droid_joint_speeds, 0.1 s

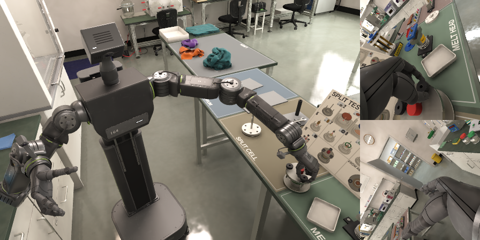R joints 16 54 19 142 49 -67 132, 476 -272 409, 69 73 5, 71 -65 -27, 81, tips 13 -10 103, 18 89 104, 3 90 105, -11 90 102, -24 88 86. L joints 85 50 -98 51 78 -44 29, 673 470 93, 0 0 -100, -95 -33 0, 11, tips 9 -22 105, 16 -54 106, 6 -38 62, -8 -35 55, -18 -33 50. Torso joints 743. Base. Camera 936 -198 852, -70 39 -60, 54 84 -8

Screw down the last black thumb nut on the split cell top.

[0.00, 0.00, -0.01, 0.00, 0.00, 0.00, 0.00, 0.00, 0.000, 0.000, 0.000, 0.000, 0.000, 0.000, 0.000, 0.000, 0.000, 0.000, 0.000, 0.000, 0.000, 0.000, 0.000, 0.00, 0.00, 0.00, -0.01, 0.01, 0.00, -0.01, 1.00, -0.005, -0.012, 0.002, 0.018, 0.012, -0.002, 0.000, 0.000, 0.000, 0.000, 0.000, 0.000, 0.000, 0.000, 0.000, 0.000, 0.000, 0.000, 0.00]
